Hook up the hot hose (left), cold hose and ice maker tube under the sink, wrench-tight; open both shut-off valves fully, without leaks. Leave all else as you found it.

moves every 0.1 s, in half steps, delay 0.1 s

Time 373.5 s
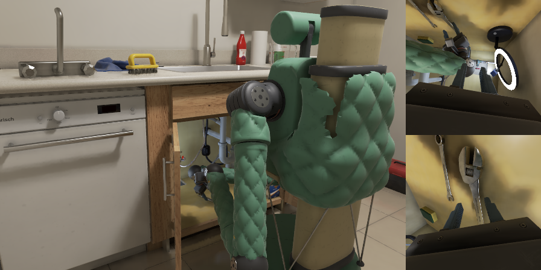C516 R510717665538587532443549434050e614666628 L496668612469555578406493468030e538665450

R495450492472508527500
R499460495471508529500
R499472497472508527500
R499480497476506525500
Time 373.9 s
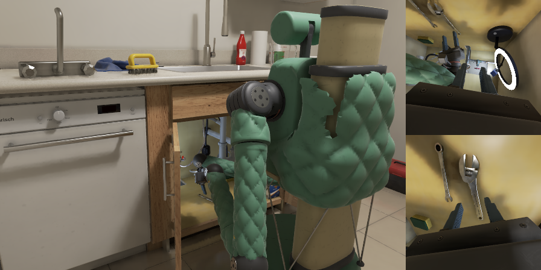C516 R510708664521597513432524431050e618668626 L496668612469555578406493468030e538665450

R499488497483504516500
hold
hold
hold
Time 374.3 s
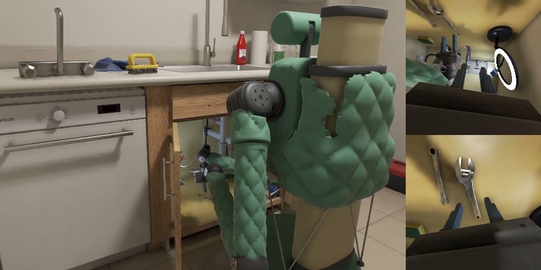C516 R509706663513599503429511431050e620670623 L496668612469555578406493468030e538665450

R502498504504508512500 L501502522501502503497
R505498508511514525500 L499506548503506507494
R509498512515522537500 L497512575503510511500
R509494517519526546500 L495516590502510513496
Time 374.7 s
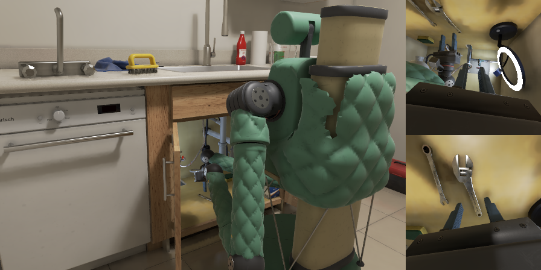C516 R510707664502600507423506436050e624671620 L496669619470553579405490470024e536667454

R510494518523530551500 L494520599503510514500
R514494520523530551500 L496520600503512514496
R518492525526528553500 L496520603503512514500
R524488533529526553505 L495518602503512514496
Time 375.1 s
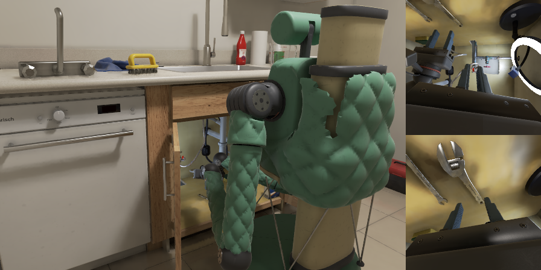C516 R512706668470592524413484453050e640677608 L494674640471548583404481478016e529673471

R539486544536524549500e589508434 L497518598503512514500
R551484554542520546504 L495518602502512515497
R567482564548516541500 L497520601502512515500
R575480566548514536500 L497520598503512514500
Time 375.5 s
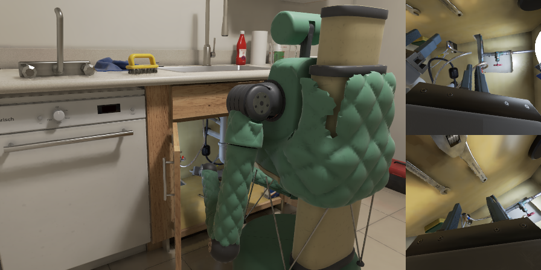C516 R521703678448569551415466460058e658679594 L493678661473544586405471485008e521677489

R586486563546512528500 L495520597503512514500
R593494559541508520500e549494434 L496518600503512514492
R596500553534506513500e545492445 L498520599503510511500
R599504548530504509500e537492450 L502520602503510511500
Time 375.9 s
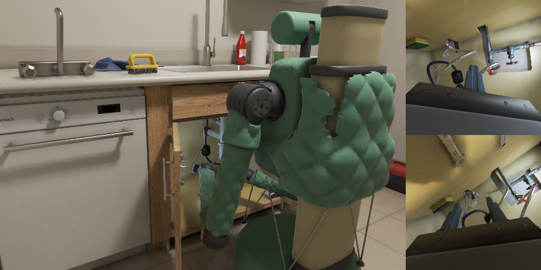C516 R538701691443540571419463455058e671678581 L491683682476539589408462492000e513677507

R581506537523504505500e522494455 L506520599502508508500
R563504527517502503500e510496464 L511522598500504507500
R533500515510502503500e499500478 L517522596500502504500
Re497502489 L521522597501500503500
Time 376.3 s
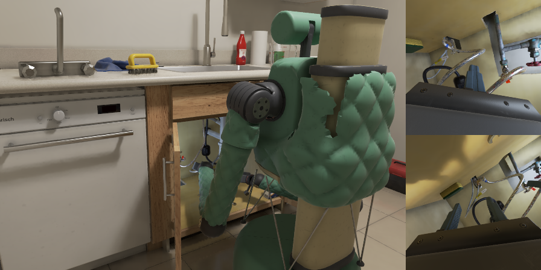C516 R554702699442527577419467451058e677676572 L493688703478537590410457496000e511676526

L521522597
R500496500 L523524593
L520522594
L522524595498498496500
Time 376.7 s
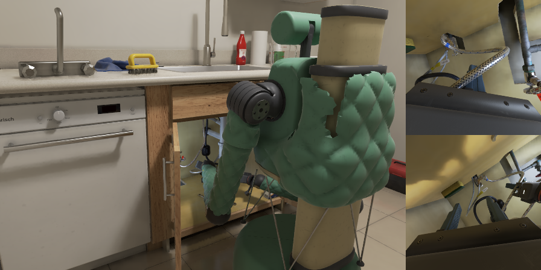C516 R554703699443526578419467452058e677676571 L497693724477536590410456495000e518674546

L518528595490500485500
L514532590482500473500
L502528578476502462500
L499528563471504455500
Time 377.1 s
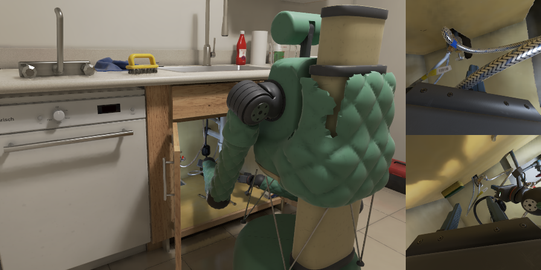C516 R554703699443526578419467452058e677676571 L500700743483546587405468498000e519667568

L492526549471504452500
L496520542471504455500
L498512531478504463500
L498506520485502475500
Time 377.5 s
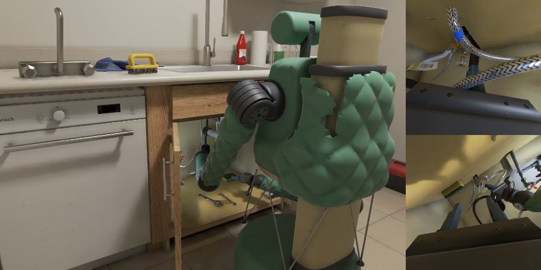C516 R554703699443526578419467452058e677676571 L499706754503565576400500504000e507654586

L498504511490500485500
L499498506495500492500
hold
hold
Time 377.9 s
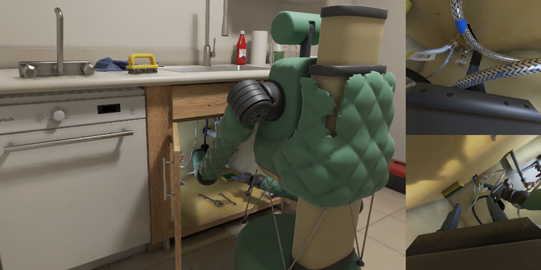C516 R554703699443526578419467452058e677676571 L499707756510568572401511504000e505648592

hold
hold
hold
hold
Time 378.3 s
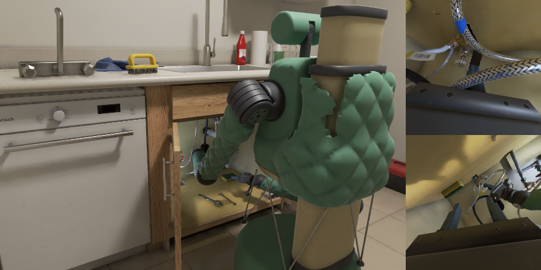C516 R554703699443526578419467452058e677676571 L499707756510568572401511504000e505648593

hold
hold
hold
hold
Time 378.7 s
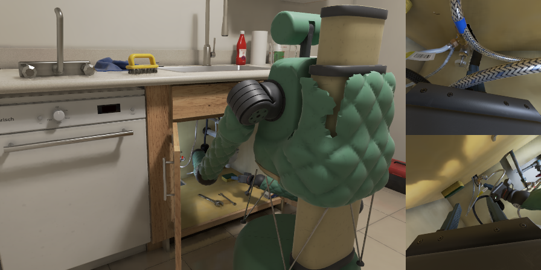C516 R554703699443526578419467452058e677676571 L499707756510568572401511504000e505648593

hold
hold
L505506519
L509514536
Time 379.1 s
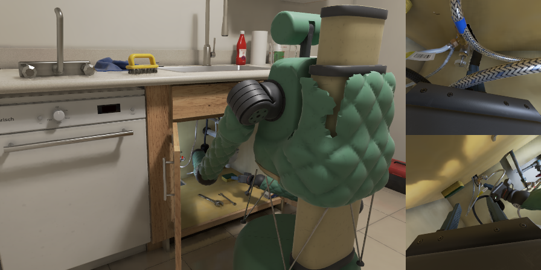C516 R554703699443526578419467452058e677676571 L499707756510568572401511504000e505648592

L511516539
L507516527499498502500
L506508506
L507504485
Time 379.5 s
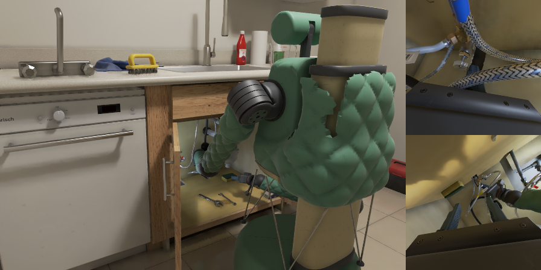C516 R554703699443526578419467452058e677676571 L501710763510568572401511504000e508641602

L502502473502500501500
L500502469
L500502469
L502502469499502502500
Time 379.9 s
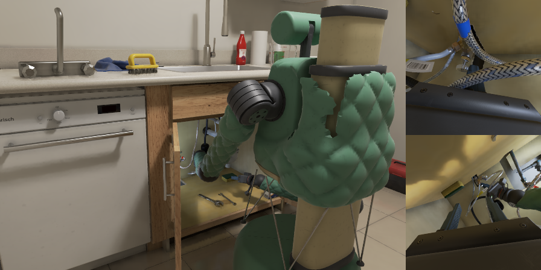C516 R554703699443526578419467452058e677676571 L501710758510568573401511504000e508646597

L507502469499506502500
L514500473500508500500
L527502479500510500500
L536502487500514500500
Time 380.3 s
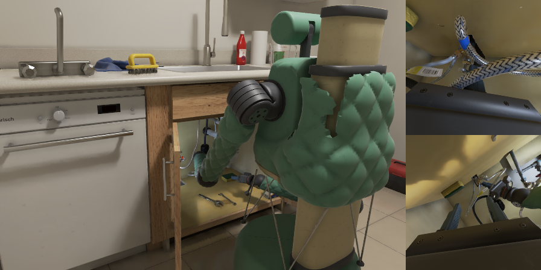C516 R554703699443526578419467452058e677676571 L502710753512568572401510507000e506650591

L542502493500516500500
L542500497501516498500
L538498507501514498500
L527498517500510500500
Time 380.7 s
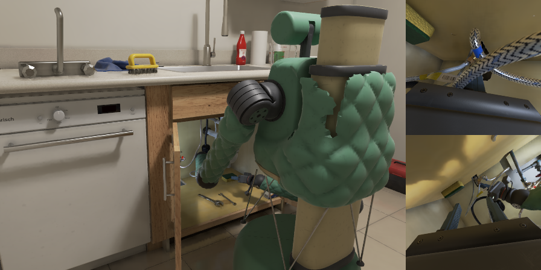C516 R554703699443526578419467452058e677676571 L510711752519568570402511517000e506651589

L520496521500506500500
L519494530
L517492538
L516492543
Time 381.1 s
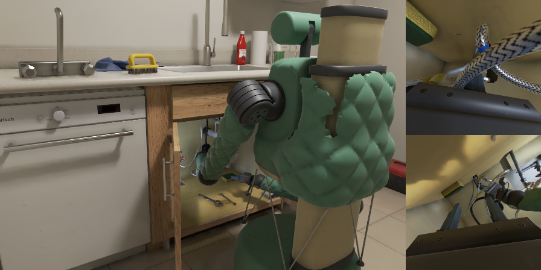C516 R554702699443526578419467452058e677676571 L512712755522569569403511520000e507648593

L512490542
L509494536502498501500
L503496534
L495496532502496501500
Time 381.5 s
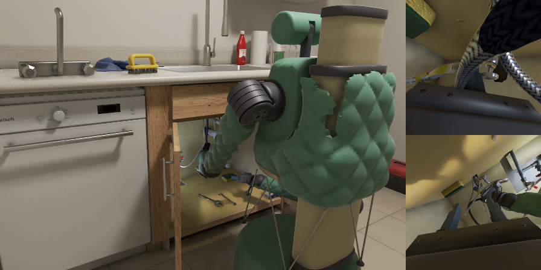C516 R554702699443526578419467452058e677676571 L515711762522569569403510520000e511643601

L485496528502494501500
L475494527502492501500
L467494520502490501500
L462496510502488501500
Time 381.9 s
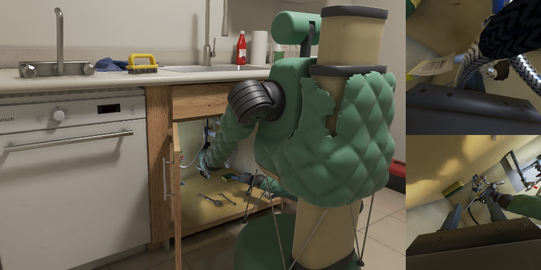C516 R554703699443526578419467452058e677676571 L513711768518569570402510516000e513637608

L463502499500488500500
L463502496500488500500
L466502491500488500500
L469500486500490500500
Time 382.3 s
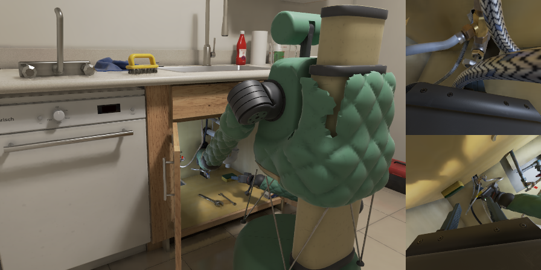C516 R554703699443526578419467452058e677676571 L506711769512568572401510507000e512635610

L476500478
L481502470500496500500
L488504465
L497504463
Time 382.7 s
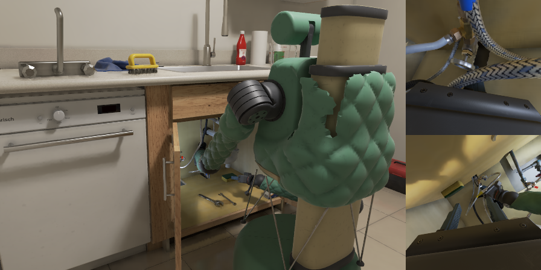C516 R554703699443526578419467452058e677676571 L502710765510568573401510503000e509639605

L500504461
L502504462500502500500
L504504463
L503504464500504500500
